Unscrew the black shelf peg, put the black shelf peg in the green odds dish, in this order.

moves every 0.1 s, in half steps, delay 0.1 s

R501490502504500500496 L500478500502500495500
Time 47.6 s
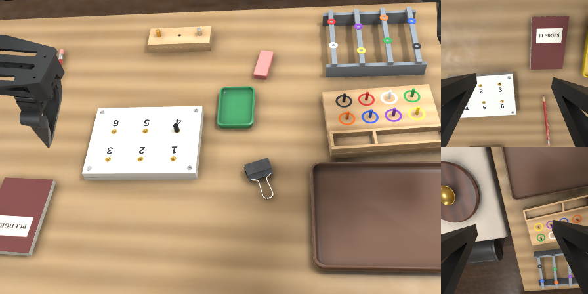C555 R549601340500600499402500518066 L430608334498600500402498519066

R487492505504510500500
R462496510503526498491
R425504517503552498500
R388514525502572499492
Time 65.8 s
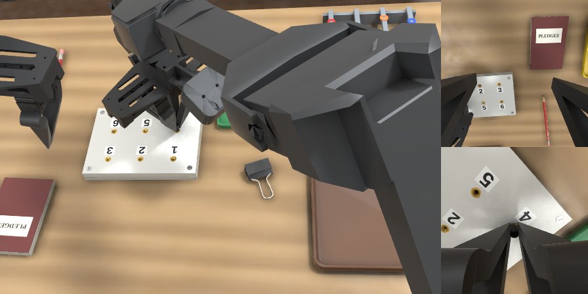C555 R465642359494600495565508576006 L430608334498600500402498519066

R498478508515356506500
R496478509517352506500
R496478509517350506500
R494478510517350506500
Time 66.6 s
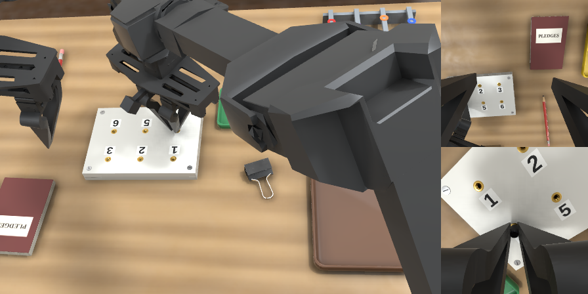C555 R464642359494600497415497553006 L430608334498600500402498519066

R492478509518350508500
R489476509518352508500
R489476509518352508500
R490478506517352509500
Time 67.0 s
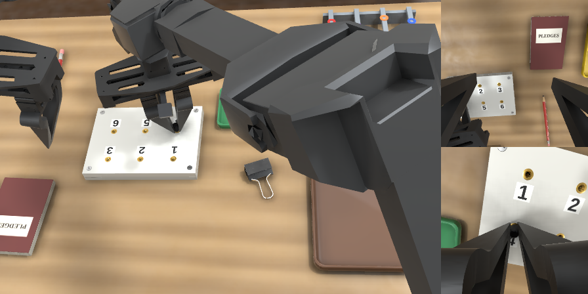C555 R464642359493600497406493467006 L430608334498600500402498519066

R490478506517352509500
R490478506517352509500
R489476504517352509500
R490474503517350509500
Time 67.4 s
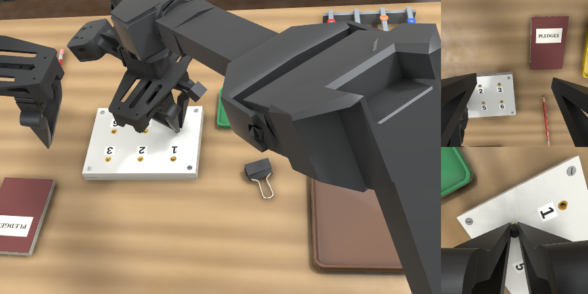C555 R464642359492600497466494406006 L430608334498600500402498519066

R490472503517350509500
R490470503517350509500
R492466502517352509500
R493464504517352509500
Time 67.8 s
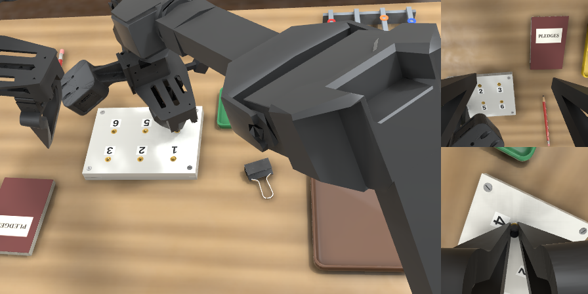C555 R464642359492600496552500414006 L430608334498600500402498519066

R493464504517350509500
R493464504516350507500
R496464505516358507500
R496466505514368508500
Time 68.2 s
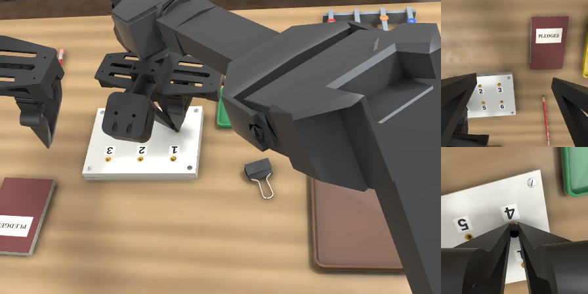C555 R464642358493600495599507486006 L430608334498600500402498519066

R496466505513398507500
R494466506509442504500
hold
hold
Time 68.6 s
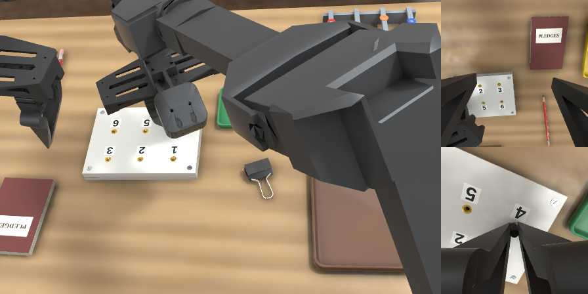C555 R464642358493600495592508538006 L430608334498600500402498519066

R494466506504496502514
hold
hold
hold
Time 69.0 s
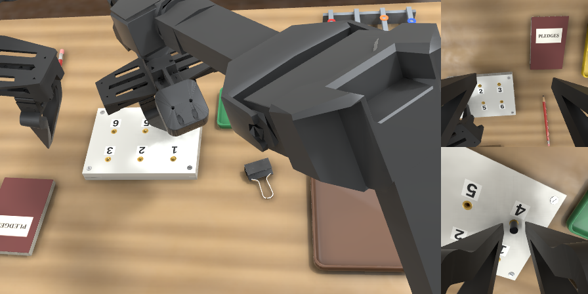C555 R465641358494600494591508540020 L430608334498600500402498519066

R492472509506508503500
R491476508504542502500
R491480508501584502500
R488484507498618501500
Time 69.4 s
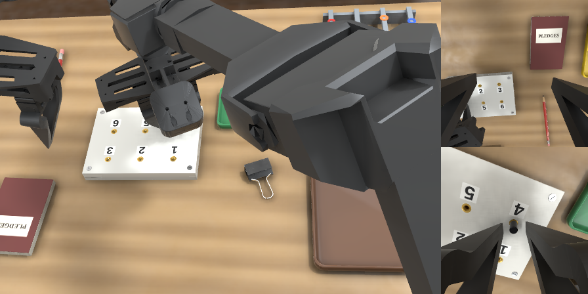C555 R465641358494600494596508528020 L430608334498600500402498519066

R489486504496636500500
R490484503494644501500
R490482503493648499500
R491480505493650499500
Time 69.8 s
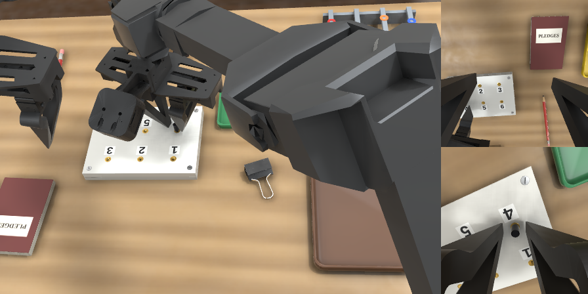C555 R464642359492600495581504441020 L430608334498600500402498519066

R492478507493650499500
R491478508493648499500
R493478508494648501500
R493478508494648501500
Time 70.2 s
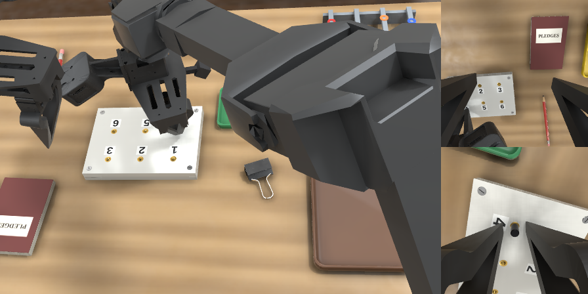C555 R464642359492600496516497401020 L430608334498600500402498519066

R494478510493648499500
R498478508493648499500
R498478508495648498500
R498478508495648498500
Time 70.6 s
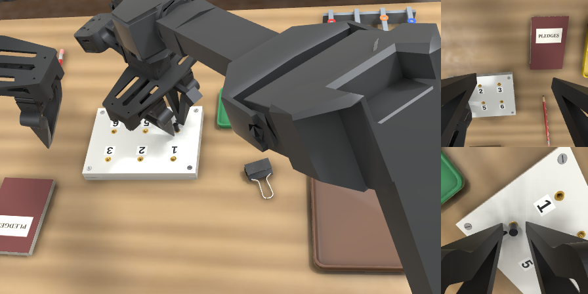C555 R464642359491600497434492426020 L430608334498600500402498519066

R498478508495648498500
R498478505493648499500
R498478504493648499500
R499478503493648499500
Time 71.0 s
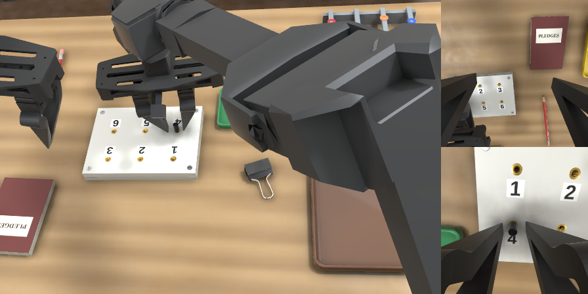C555 R464642360493600498400493505020 L430608334498600500402498519066

R499478503492648498500
R498478501492648498500
R498478501492648498500
R497478502493646499500
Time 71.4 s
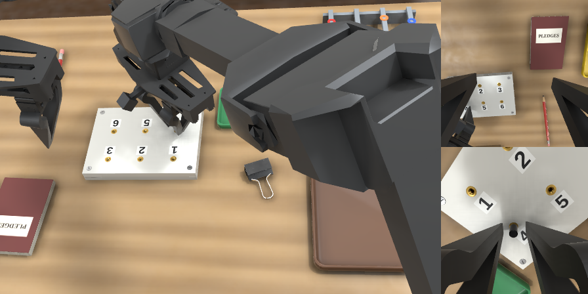C555 R465642359494600497441499581020 L430608334498600500402498519066

R495478503493646499500
R494478501493648499500
R494478501493648499500
R494478501493638499500
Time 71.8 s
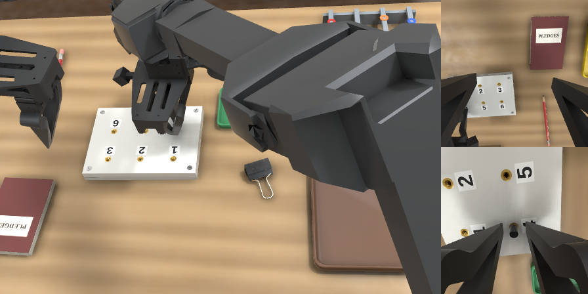C555 R465642359494600496524505597020 L430608334498600500402498519066

R494478501493620499480
R495478503497578502500
R494478506501540502500
hold
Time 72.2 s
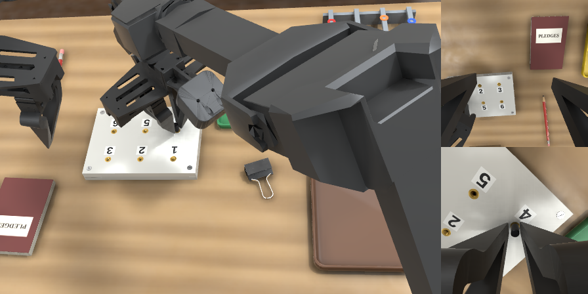C555 R465642358494600495577508563007 L430608334498600500402498519066

hold
R494478506
R494478506506490503500
R495478507509456504500
